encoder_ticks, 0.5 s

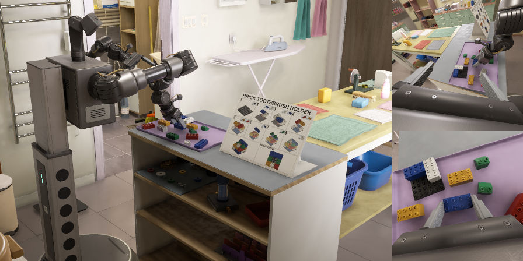R joints 104 8 -123 115 -62 -36 8, 549 -82 39, 58 7 -81, 12 -99 1, 62. L joints 68 54 -36 132 -64 -4 -101, 506 167 291, 49 -75 -44, -85 -32 -42, 110. Torso joints 716. Base. Camera -842 -2090 870, 56 75 -33, 80 -60 0
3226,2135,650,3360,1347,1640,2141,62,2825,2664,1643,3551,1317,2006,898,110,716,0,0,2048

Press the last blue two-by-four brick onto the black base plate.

3252,2111,701,3244,1406,1742,1967,50,2827,2663,1643,3551,1316,2007,900,110,716,0,0,2048
